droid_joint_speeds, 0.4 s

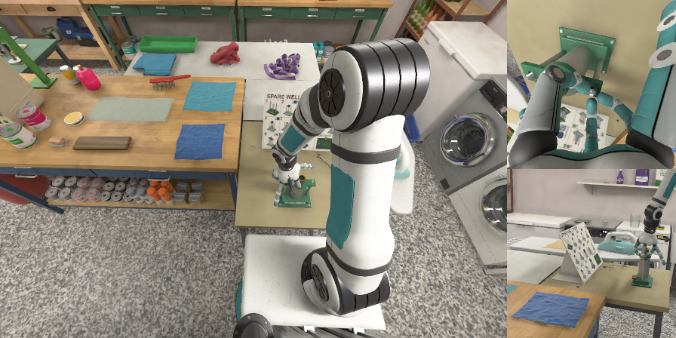R joints -15 26 132 -32 22 0, 448 56 164, 10 -18 -98, 70 71 -6, 19, tips 0 -17 132, 112 -36 129, 10 15 132, -10 14 132, -112 -36 129. Torso joints 865. Base. Camera 11 190 938, 54 2 -84, 3 -100 0

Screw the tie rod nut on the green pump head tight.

[-0.03, 0.05, -0.08, 0.07, 0.04, -0.09, 0.88, 0.000, -0.003, 0.000, 0.000, 0.000, 0.000, 0.000, 0.000, 0.000, 0.000, 0.000, 0.000, 0.000, 0.000, 0.000, 0.000, 0.000, 0.000, 0.000]
